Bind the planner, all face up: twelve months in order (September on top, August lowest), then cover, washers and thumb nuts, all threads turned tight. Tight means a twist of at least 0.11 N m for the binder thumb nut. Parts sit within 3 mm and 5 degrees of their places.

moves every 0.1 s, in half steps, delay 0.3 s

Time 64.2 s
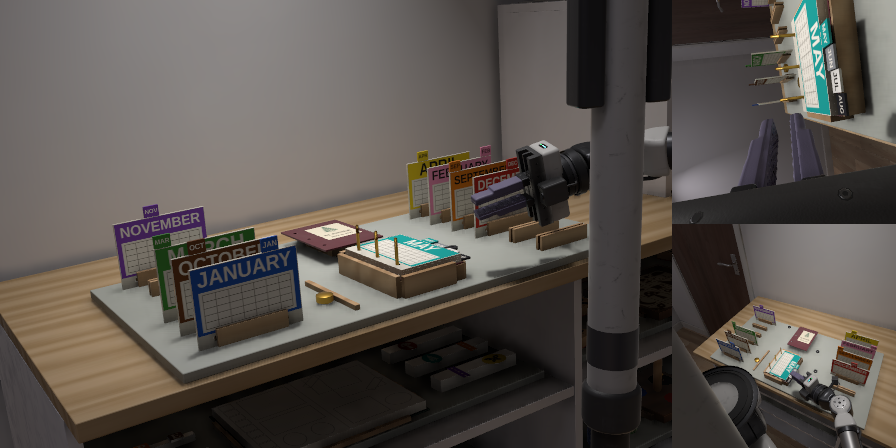C515 R542576539405523481519596522015e672551500

R510472567530474493500
R510476567530474493500e474466573
R509480569530474493500e469464572
R509484572530474493500e465468568
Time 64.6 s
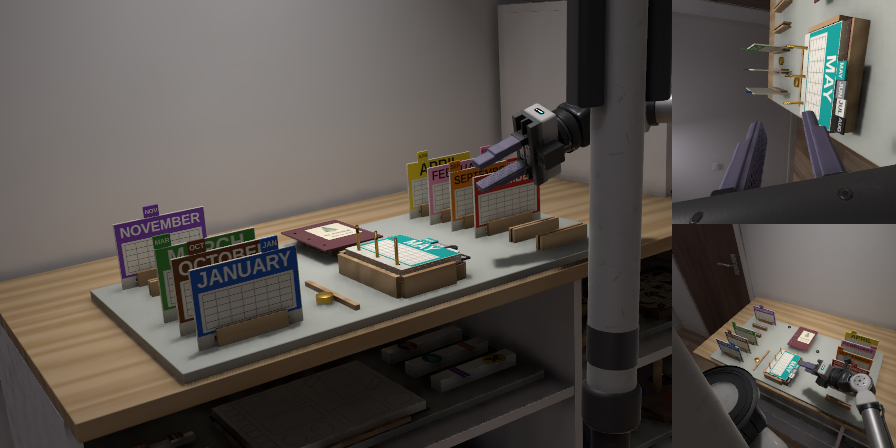C515 R545567551411533469517588544033e668545514

R509488572530474493500e461466566
R508492573530474493500e462462562
R510494574530474493500
R510496574532474491500
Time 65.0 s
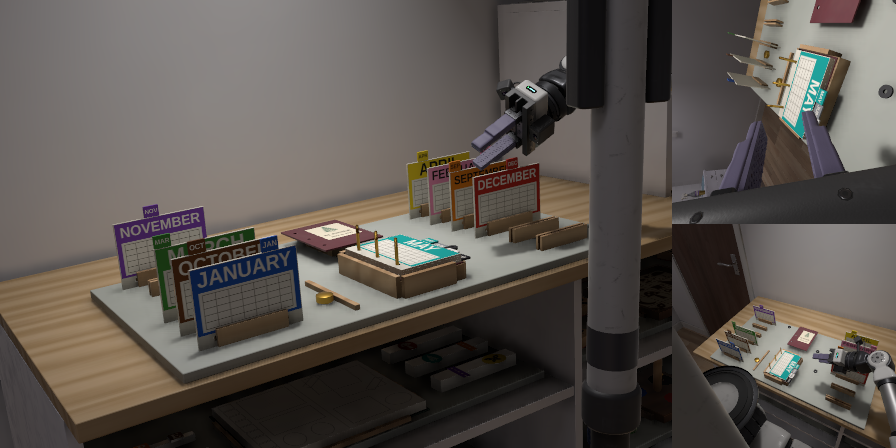C515 R547563565420545461511575565033e662538528

R510498574530474490500
R509500576530474490500e449468552
R509500576530474493500e449464549
R510502577530474493500e451462543
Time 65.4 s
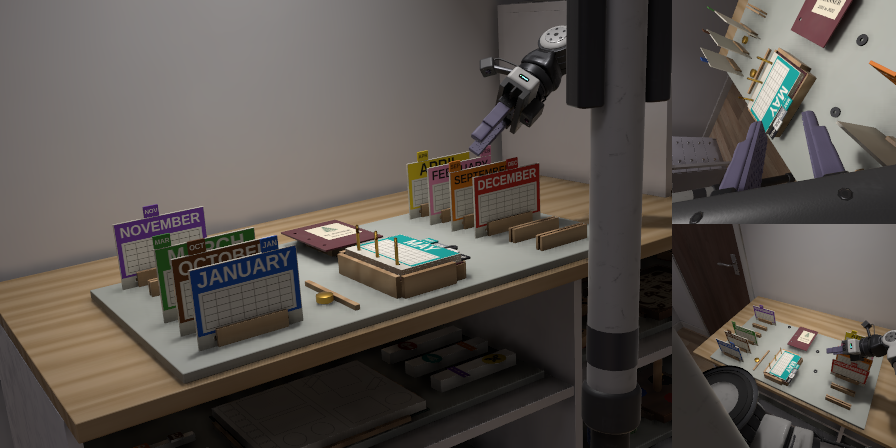C515 R549561580430558458501559580033e653532540

R510504577532474491500
R509506579532474491500
R509508579532474491500
R511508580532474491500e442476534
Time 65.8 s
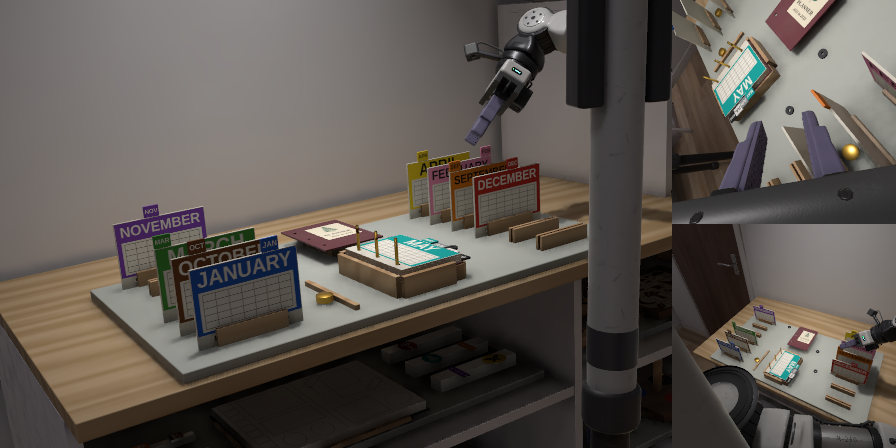C515 R551561595441570459487542590033e643525550

R509508582532474491500e440472531
R509510582530474490500e440472528
R509514582530474490500e438478527
R510514584529474491500e435486524
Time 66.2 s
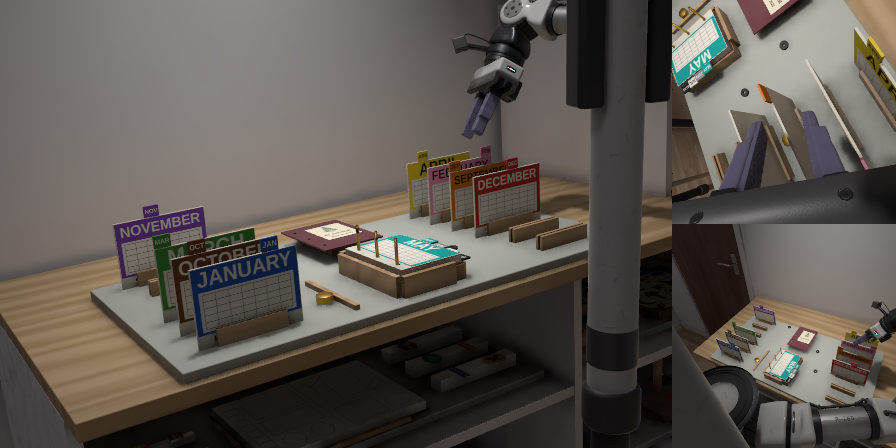C515 R552562611452581466472523593033e632520557

R507512585525478493500e426488523
R507516578519484494500e419492519
R505518561512492497500
R502514541
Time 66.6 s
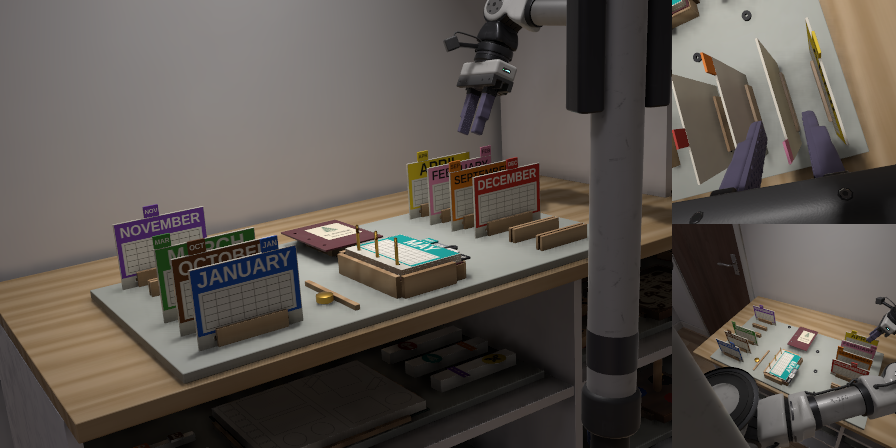C515 R554564627463589475455507589033e618516563

R500510520503500500500
hold
hold
hold
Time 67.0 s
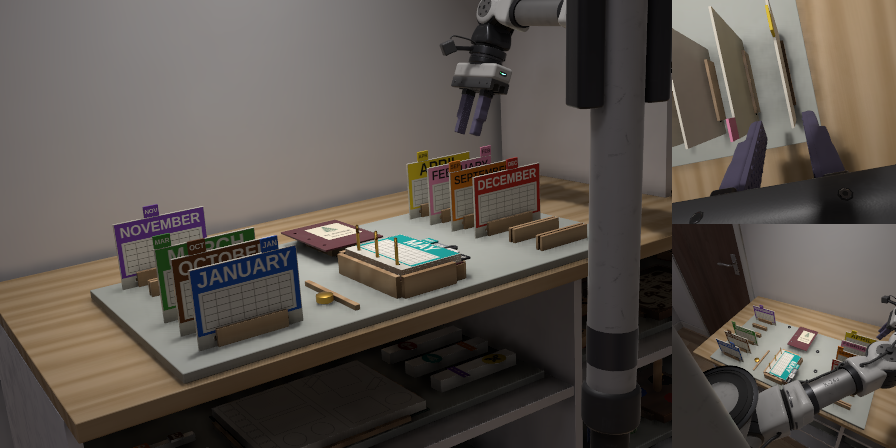C515 R555567640466592480449500586033e603515566

R502500501
hold
hold
hold
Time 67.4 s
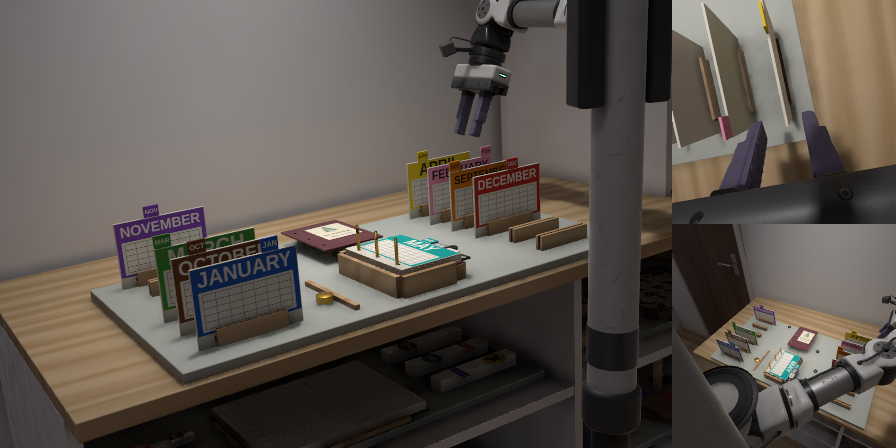C515 R555567641466592481449499586033e602515566

R494516495500500500497
R488534493
R483550490497500500500
R481552489
R483548490
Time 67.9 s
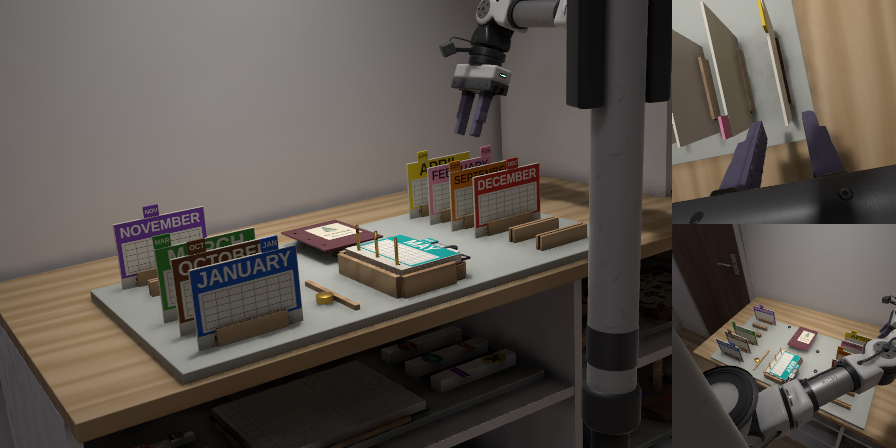C515 R554568641466592481449499586033e602516566

R488534493
R494518495
R497506498
hold
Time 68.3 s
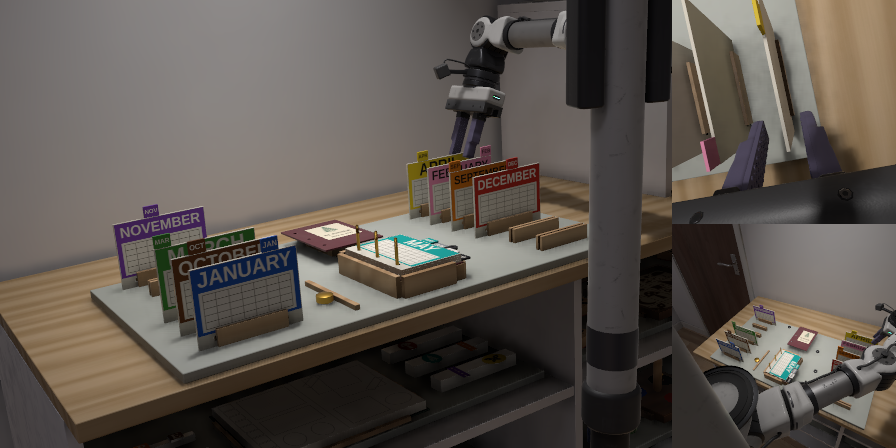C515 R551578638466592480449500586030e602521566

hold
R500500500500500500470
hold
hold
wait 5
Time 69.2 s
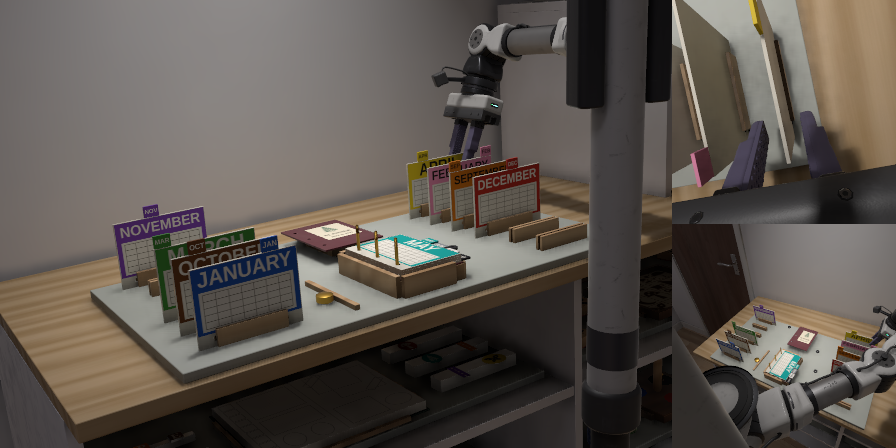C515 R550581638466592480449500586030e602523566

hold
hold
hold
hold
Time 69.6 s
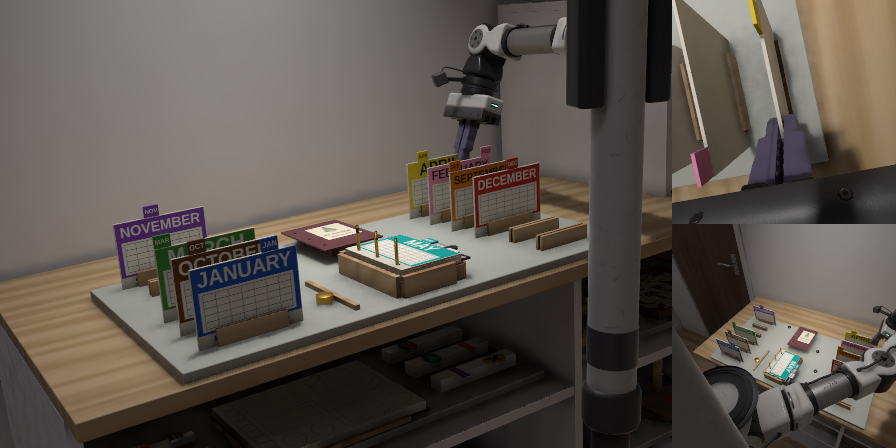C515 R550581638466592480449500586003e602523566

R500476500
R498452499
R495422494499502502500e510458503
R489410484493506502500e512454501
R481402471485512504500e513456499
R475406459478520506500e518466496
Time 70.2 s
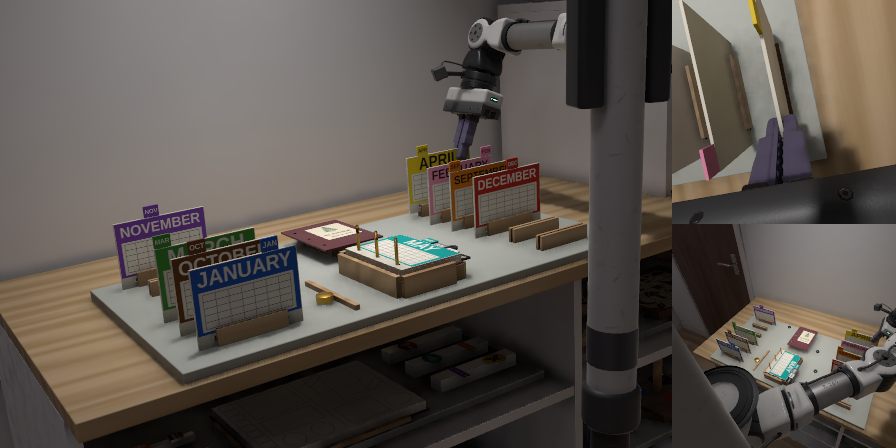C515 R550576638466592480449500586002e603521566

R474414451471524509500e522474494
R477426443468526509500
R475438437468526509500
R474444431468528509500
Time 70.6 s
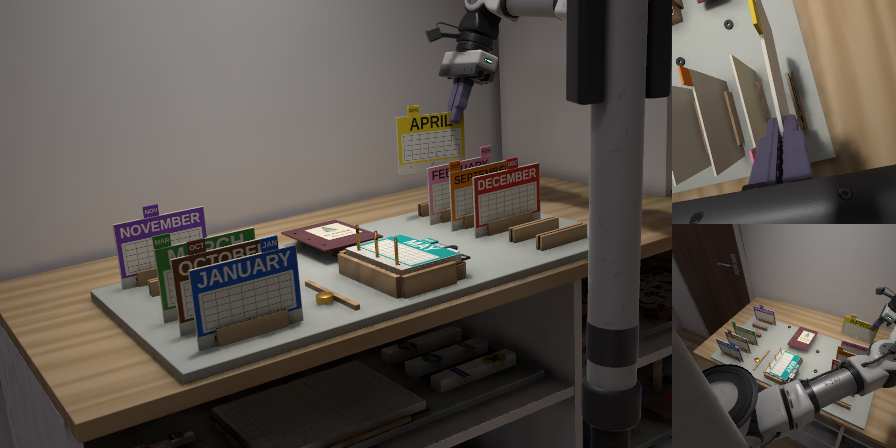C515 R546557633462589475456506590002e606512566

R473454425468528509500e559504484
R475462422468528509500
R476472418468526509500
R477482416468526509500
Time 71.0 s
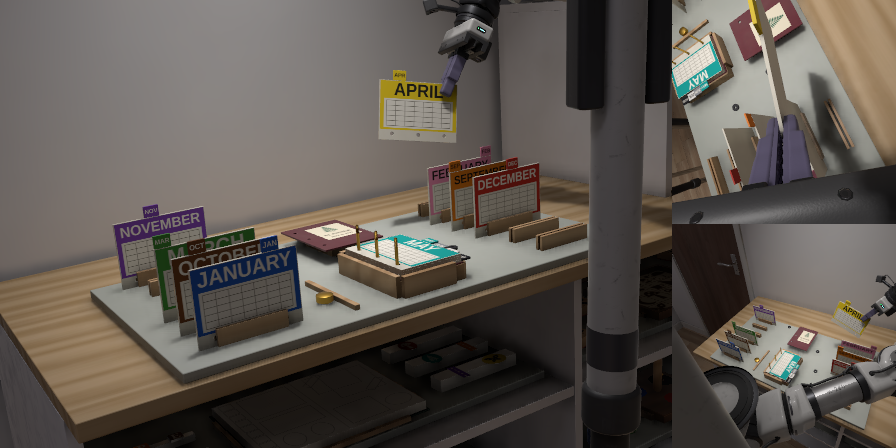C515 R542544620452581465472524593002e615511564

R478490415468526509500e567528470
R478498415467528511500
R480504416467528511500
R480510416468528509500e561538461
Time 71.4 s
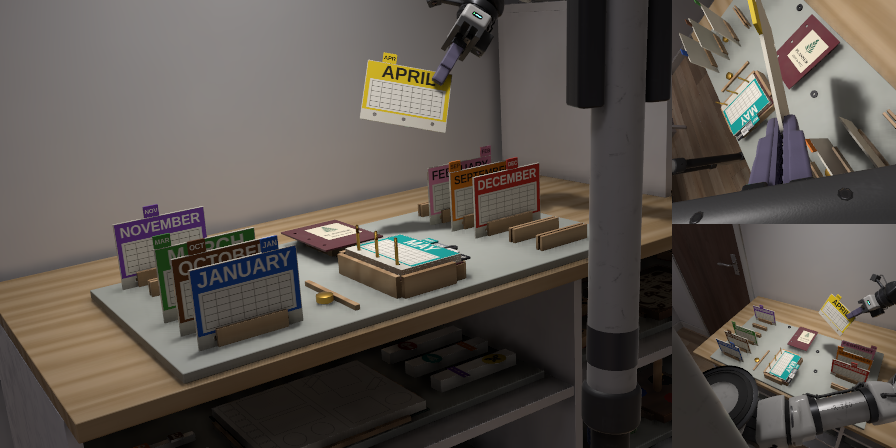C515 R537538604441570459488542590002e627514559

R482516417468526509500e559538457
R484520417468526509500
R487526421468526509500
R487532423470528507500e551546448
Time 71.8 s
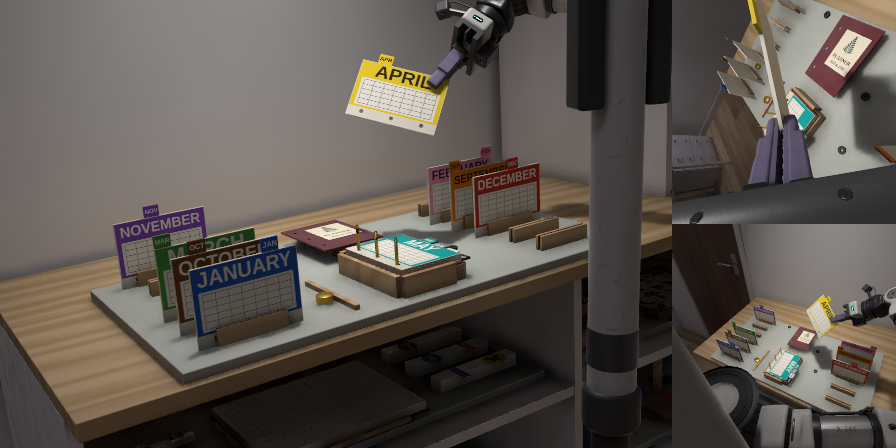C515 R533538587430557458502560580002e640521552

R489536424468528509500e548542446
R490536426468526509500
R491538428468526509500
R489542430470526507500
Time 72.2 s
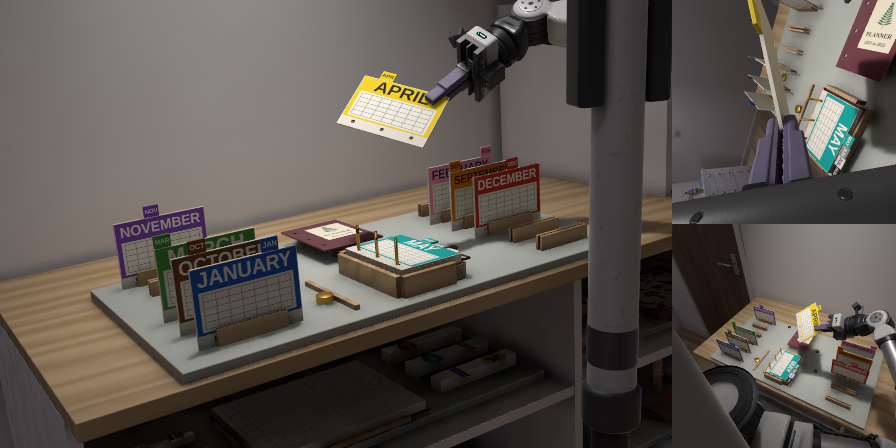C515 R530543571419545461512576564002e651529543

R491546431471526509500e535536439
R491548434471526509500
R493554438471528506500
R494558441471526506500
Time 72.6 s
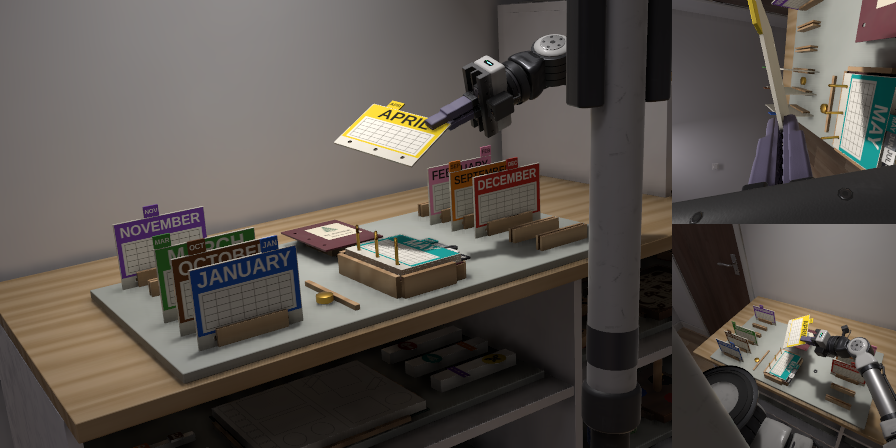C515 R528551556410532469517589542002e660538531

R496564445476520505500
R497568450484514505500
R498562466490508503500e502532467
R500548483e499522482
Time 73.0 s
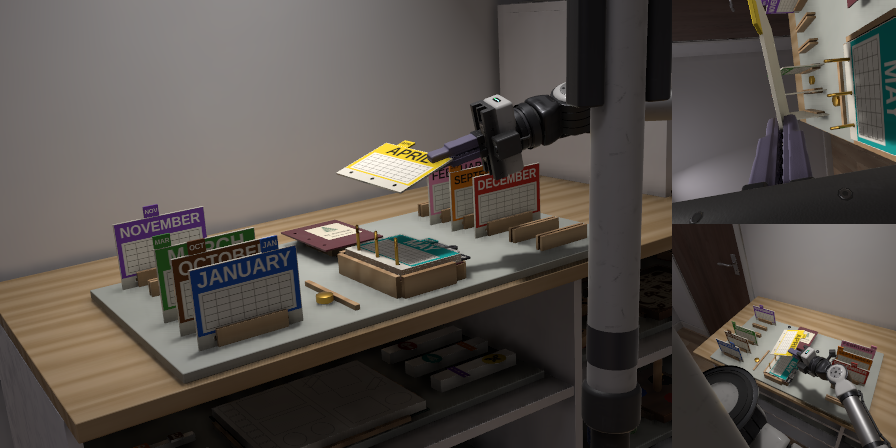C515 R527562544404522481518596520002e666545519

R501528496e499508494
Re500504497
hold
hold
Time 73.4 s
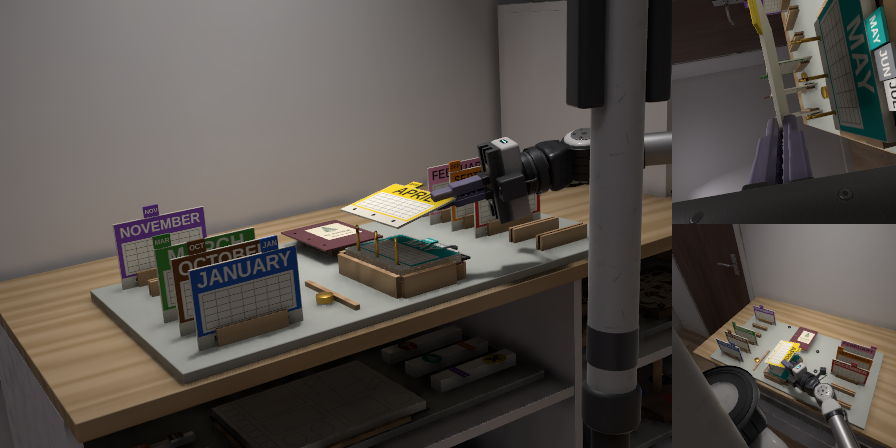C515 R526574536403518487517598510002e667552511

hold
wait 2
R501506498
R501512498498502499500
R500516500
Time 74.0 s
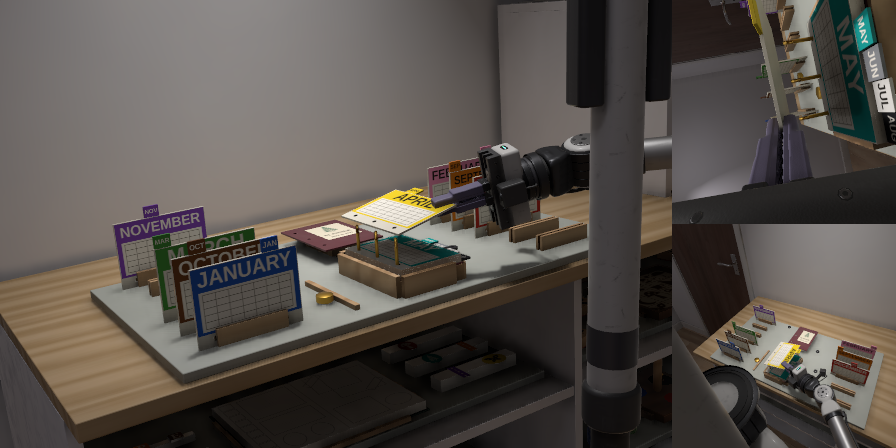C515 R526575536403518486517598510002e666553511

R498518499
R498518499
R500520500
R500526500
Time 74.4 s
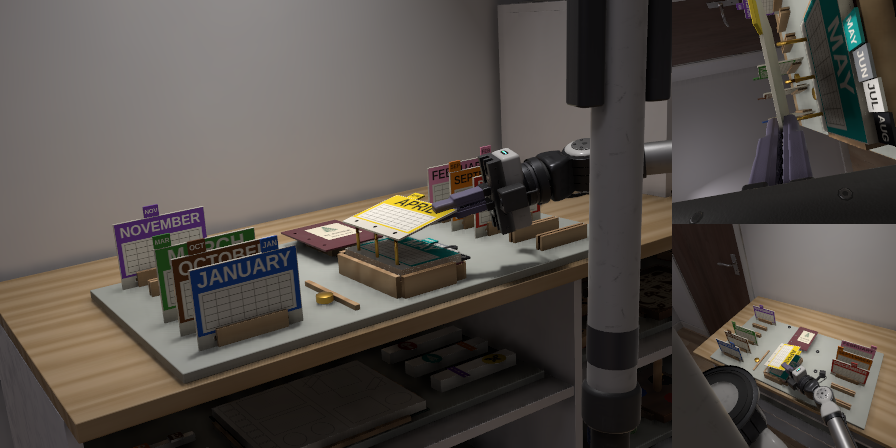C515 R527578536403519487518598510002e666553510

R500534500
R500532500
R500528500
R500516497
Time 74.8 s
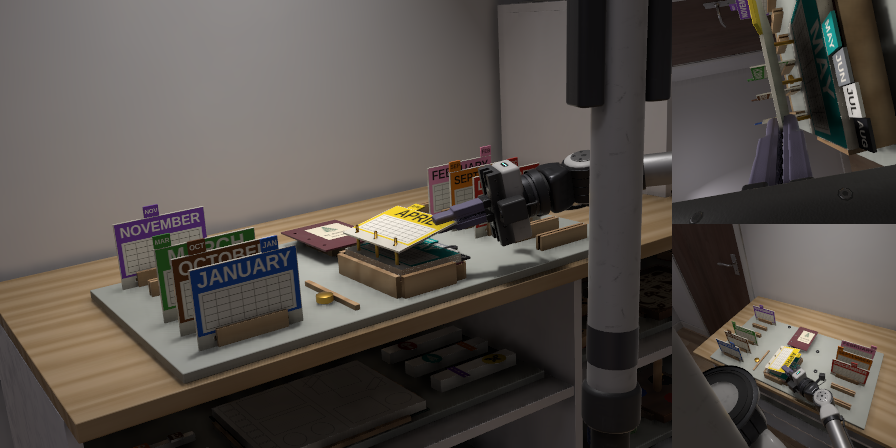C515 R526582536403519487518598510002e665556509

hold
R500500500
hold
hold
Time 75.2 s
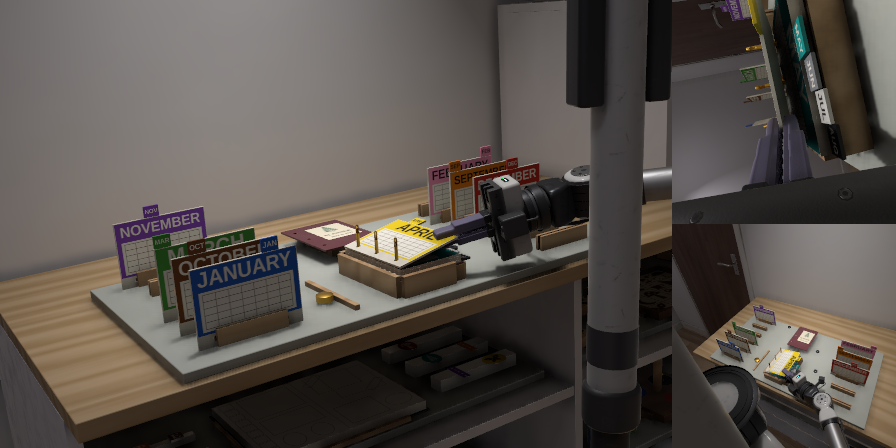C515 R527587536403519487518598509002e664560506

R500500500500498500511
hold
hold
hold
hold
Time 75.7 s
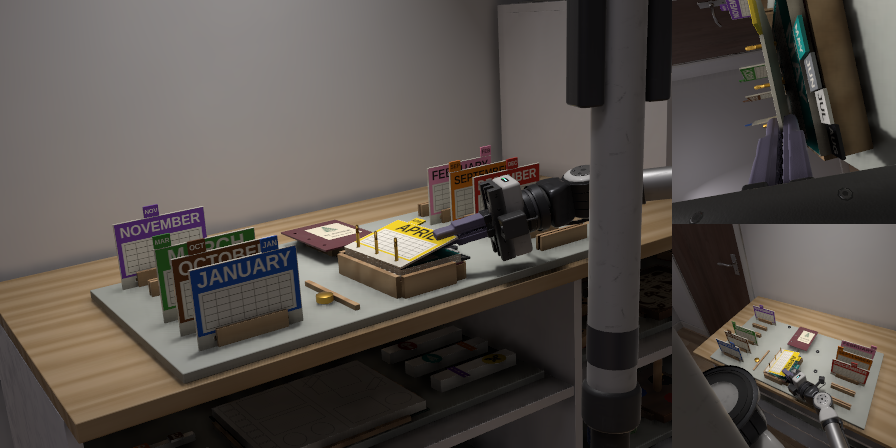C515 R527587536403519487518598510002e664560507

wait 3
R521496498
R544492495
R556488494
R552484494503500500500
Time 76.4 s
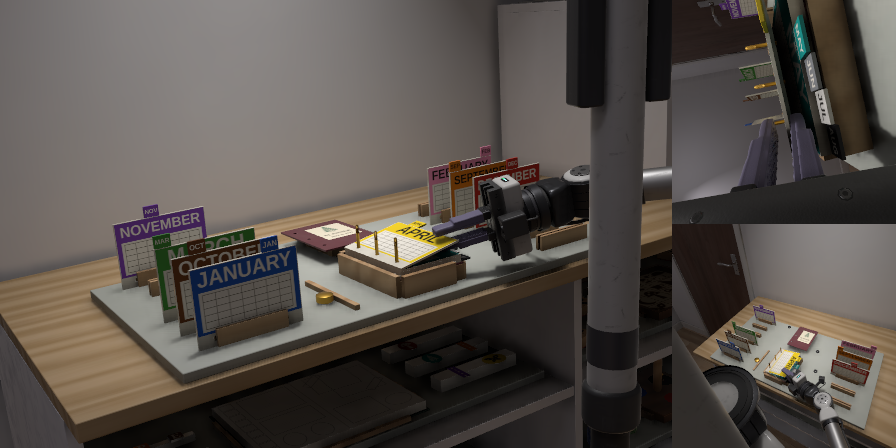C515 R527587536403519486518598510013e664560507

R536478494506498499500e520476473
R519472494506494499500e514474498
R495466494512488497500
R475462494519482494520
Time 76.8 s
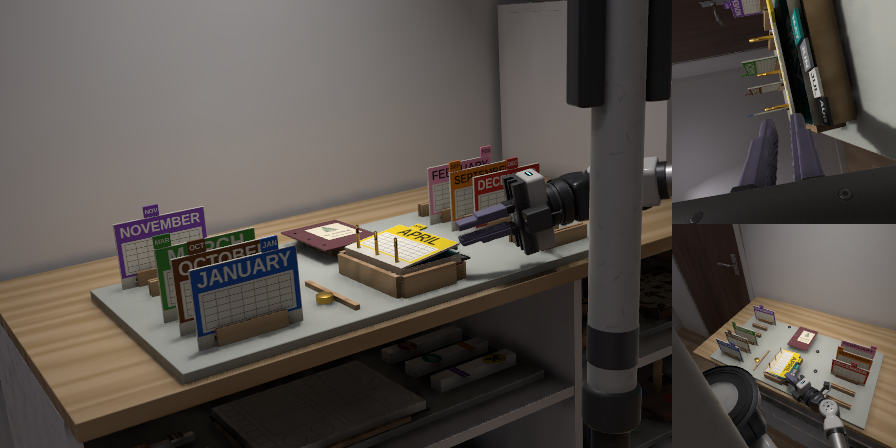C515 R536585535403519487518598510013e669557497

R459466495525478493500
R455470494526474495500
R452474494529474494500
R451476496530474493500e461462600
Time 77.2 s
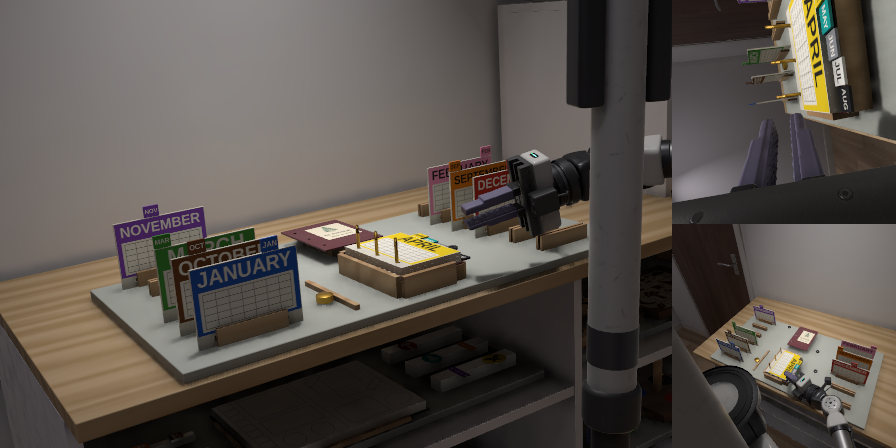C515 R536579534404523481519596520013e670552502

R449480495530474493500e455456601
R448482494530474493500e449456596
R446484495529474494500e440456592
R446484495530474493500e436452587
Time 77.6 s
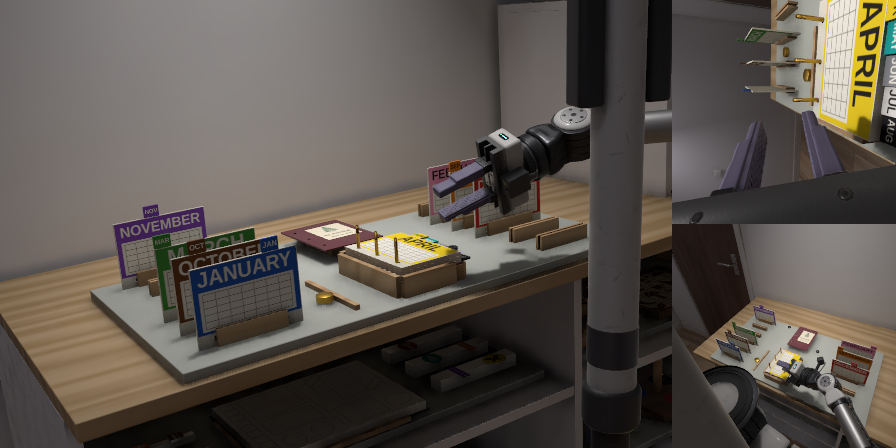C515 R527573533410532470518589542033e664546521

R448488496530474493500e431452581
R448488496530474493500e425450574
R447488498529474494500e420450568
R445488497530474493500e419448562
